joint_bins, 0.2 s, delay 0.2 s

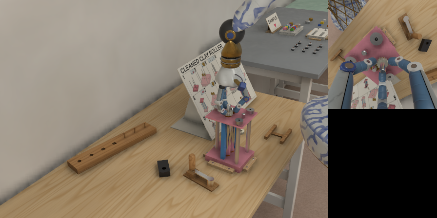R joints -49 26 0 115 1 38 0, 327 312 207, -1 1 -100, 67 75 0, 30, tips 0 -23 146, 20 11 146, -20 11 146. Torso joints 584. Base. Camera -532 914 785, 80 -35 -48, -42 -91 -5

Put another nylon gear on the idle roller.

136 119 126 126 128 138 113 70 128 126 128 130 129 128 127 128 128 128 128 128 128
